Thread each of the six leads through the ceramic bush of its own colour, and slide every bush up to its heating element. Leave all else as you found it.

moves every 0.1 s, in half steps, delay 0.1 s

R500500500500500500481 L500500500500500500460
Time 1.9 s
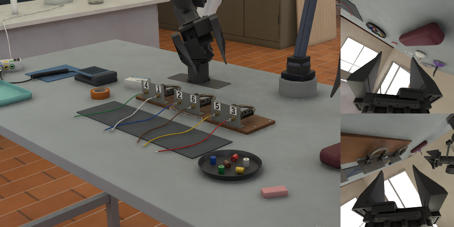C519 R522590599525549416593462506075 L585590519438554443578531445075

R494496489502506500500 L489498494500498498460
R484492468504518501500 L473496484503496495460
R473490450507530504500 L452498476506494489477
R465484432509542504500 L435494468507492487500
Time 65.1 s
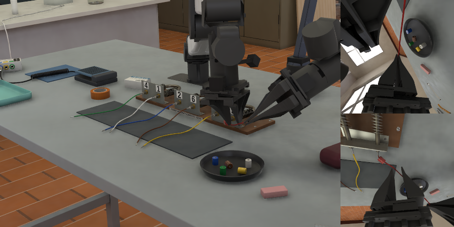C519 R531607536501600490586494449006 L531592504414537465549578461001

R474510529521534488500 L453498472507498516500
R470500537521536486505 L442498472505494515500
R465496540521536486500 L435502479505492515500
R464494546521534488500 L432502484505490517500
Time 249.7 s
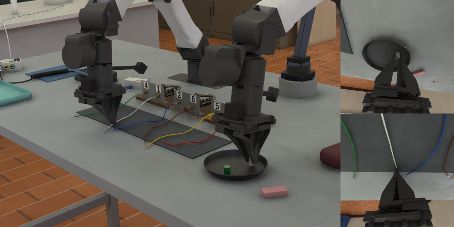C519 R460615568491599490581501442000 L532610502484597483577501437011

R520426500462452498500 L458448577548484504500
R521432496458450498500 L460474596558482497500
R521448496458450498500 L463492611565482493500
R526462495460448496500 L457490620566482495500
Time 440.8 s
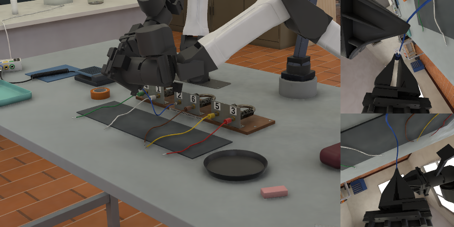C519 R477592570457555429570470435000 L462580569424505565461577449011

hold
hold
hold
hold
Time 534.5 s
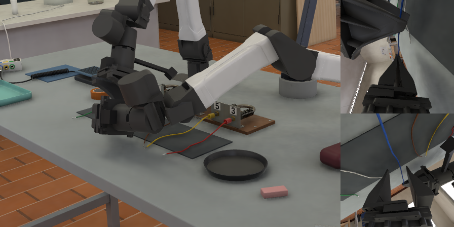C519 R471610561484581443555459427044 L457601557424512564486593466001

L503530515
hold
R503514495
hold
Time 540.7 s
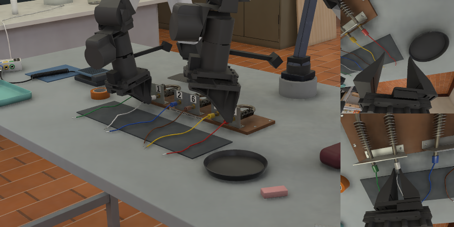C519 R479613596510599510567501426006 L522597528479598498509500400060

hold
hold
hold
hold
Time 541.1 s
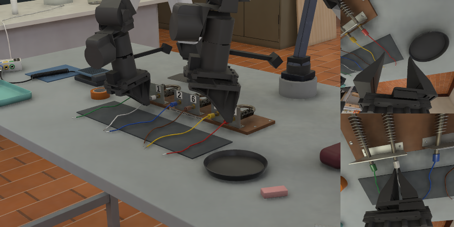C519 R479613595509599508567500426006 L522597528479598498509500400060

hold
hold
hold
hold
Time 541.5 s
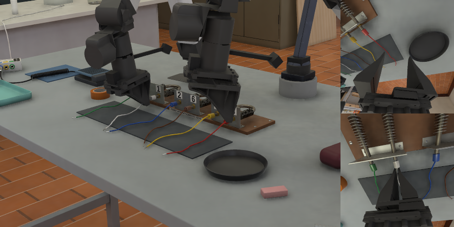C519 R479613595509599508567500426006 L522597528479598498509500400060

R501492494
R505492495
R509492498
R513490496
R515490499
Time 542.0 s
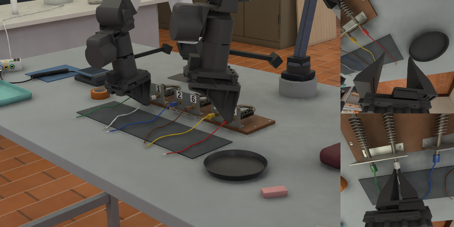C519 R480613595509599508567500426006 L522597528479598498509500400060

R515490499
R516490499
R516490499
R516492499
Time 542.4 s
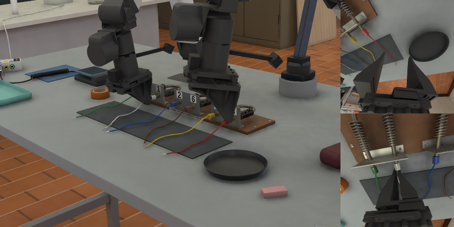C519 R480613596508600506567499426006 L522597528479598498509500400060

hold
R513492498
hold
hold
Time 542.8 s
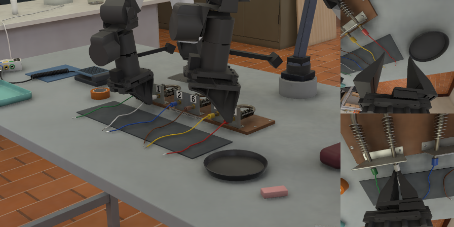C519 R481613596508600506567499426006 L522597528479598498509500400060

hold
hold
hold
R506496491496502499512
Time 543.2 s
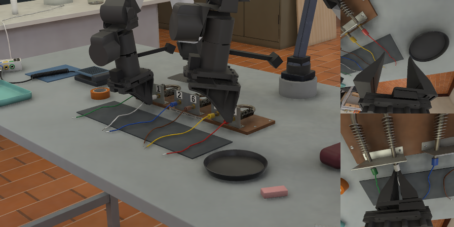C519 R481613596508600506567499426006 L522597528479598498509500400060

R500498488498500498500
R498498487501500496500
R494490489
R486466487496498501500
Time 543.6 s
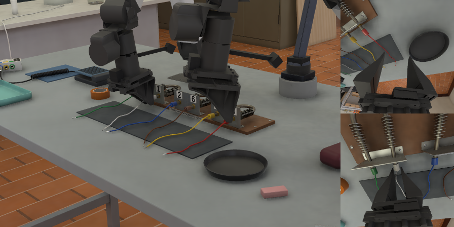C519 R480613595507600505567499426018 L522597528479598498509500400060

R484444489493498507500
R485428485492500511500
R487414475487500516540
R485408464482502521540
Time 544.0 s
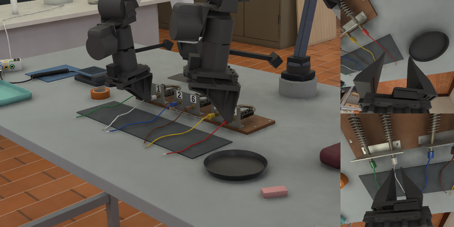C519 R478608592505600503567499426029 L522597528479598498509500400060

R488412459481502523531
R489424461483502521500
R493438466486502518500
R492454480
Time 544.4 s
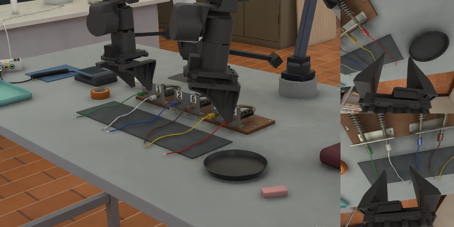C519 R477598586496600493568498426060 L522597528479598498509500400060

R494464491
hold
hold
hold
hold
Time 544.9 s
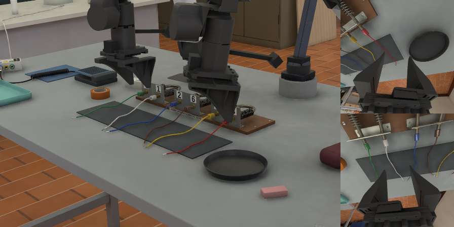C519 R476597585495600493567498426060 L522597528479598498509500400060

hold
R486494471496512507500
R476512446496522507500
R468526424496534507500
R468542416499542504500
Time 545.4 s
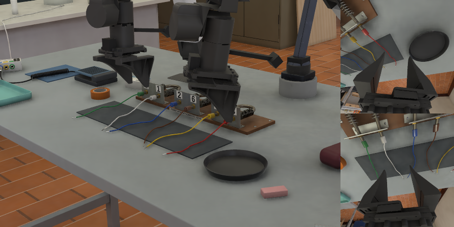C519 R474597580492599491563498422060 L522597528479598498509500400060

R475550422504550503500
R478544426505554503500
R479538424505556505500
R478536426505556505500
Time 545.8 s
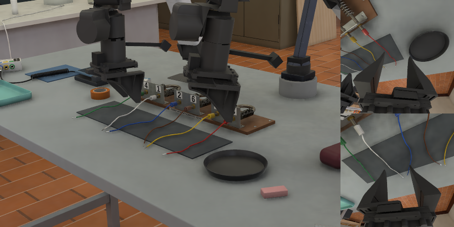C519 R470603570491599494545498411060 L522597528479598498509500400060

R482536439507552504500
R487534454509546504500
R493526474510536502500
R498518489
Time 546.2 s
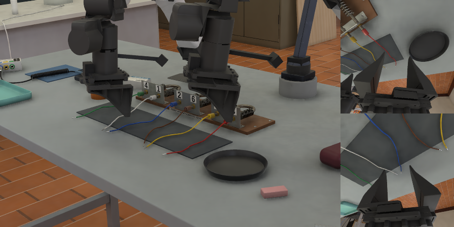C519 R467607560488599496526499403060 L522597528479598498509500400060

hold
hold
hold
R502510502
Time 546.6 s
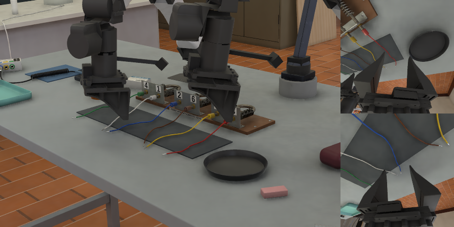C519 R467608560488599497520500402060 L522597528479598498509500400060

hold
hold
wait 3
R504530501504492499460
R506548499502484498500
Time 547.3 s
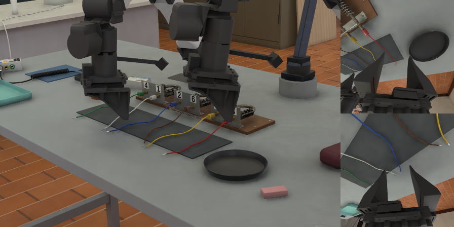C519 R467608560488599497520500402049 L522597528479598498509500400060

R508560500503478496500
R510570500503478496500
R509562496501482496500
R508554491
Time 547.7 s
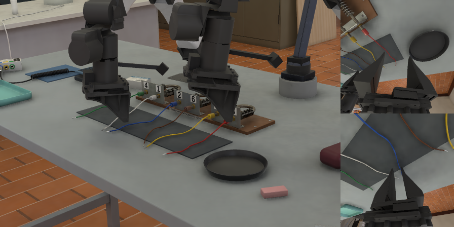C519 R468613561489599498527501404020 L522597528479598498509500400060

R508548491
R507544493
R507542493
R507540495501494496500
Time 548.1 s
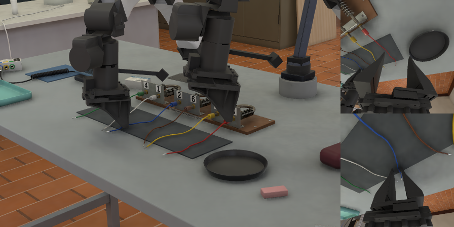C519 R468615560488599496529500404020 L522597528479598498509500400060

hold
R509538496
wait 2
R509538496501496496480
hold
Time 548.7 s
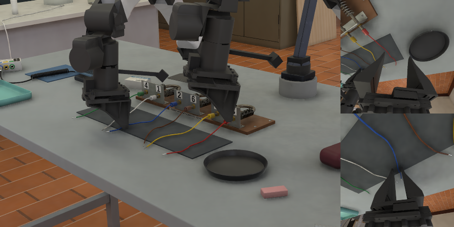C519 R468615560489599496529499404016 L522597528479598498509500400060

hold
hold
hold
hold
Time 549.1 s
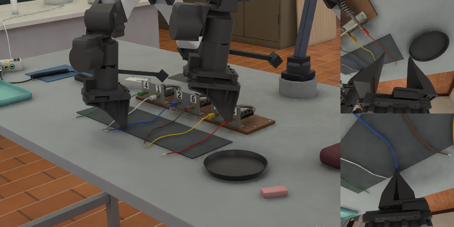C519 R467615560488599496530499404000 L522597528479598498509500400060

hold
hold
hold
R504518491498486498500
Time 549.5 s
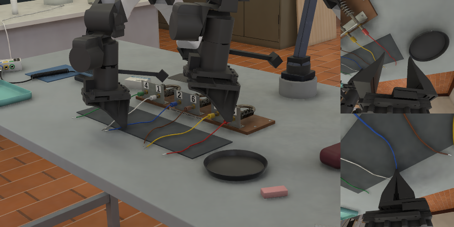C519 R467615560488599496530499404000 L522597528479598498509500400060

R499500484494476499500
R500488490494462499500
R500476498496452499500
R499470496494444501500
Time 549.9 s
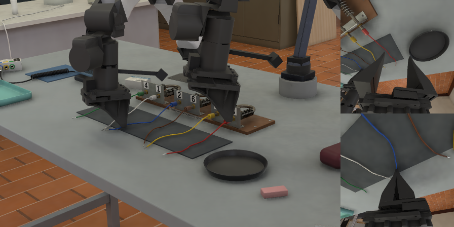C519 R467615560489599494539499408000 L522597528479598498509500400060

R495468493491440502500
R493478494491438502500
R491488496491440502500
R491494496489444502500
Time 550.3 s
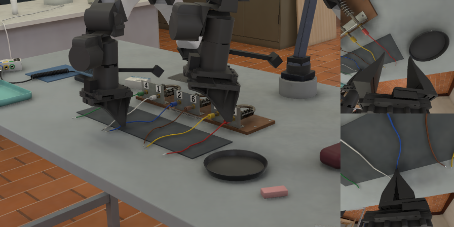C519 R467614562491599493561500421000 L522597528479598498509500400060

R489496494489452502520
R493498494492464500500
R497494495492474500500
hold
